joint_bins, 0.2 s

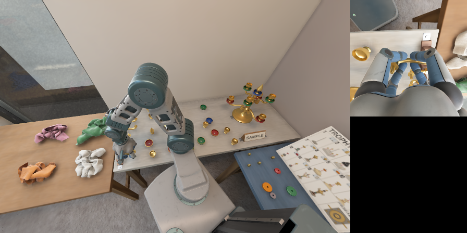R joints 16 -70 13 135 -1 27 33, 393 197 855, 4 8 -100, 93 36 7, 17, tips 0 -18 157, 18 0 156, 0 19 157, -19 0 157. Torso joints 582. Base. Head -33 51. Camera 5 123 1549, 53 -34 -77, -54 -84 0

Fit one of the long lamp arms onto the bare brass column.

151 110 104 134 130 148 151 4 128 128 128 128 128 128 128 128 128 128 128 128 128 128 128 128 128 128
